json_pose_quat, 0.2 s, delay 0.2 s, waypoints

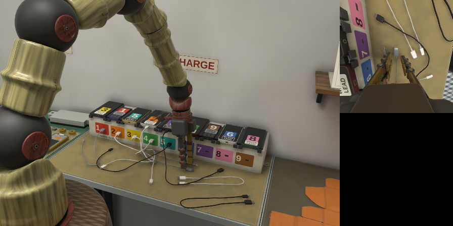R 577 -246 38, -2 -12 -99, -99 14 0, 28. Base. Camera -448 -409 682, 89 20 -40, 23 -97 3
{"arm": {"position": [0.577, -0.246, 0.038], "rotation": [0.047, 0.654, -0.754, 0.040], "gripper": 0.028}, "base": [0.000, 0.000, 0.000]}

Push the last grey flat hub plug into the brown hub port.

{"arm": {"position": [0.578, -0.244, 0.022], "rotation": [0.046, 0.657, -0.752, 0.040]}, "base": [0.000, 0.000, -0.001]}
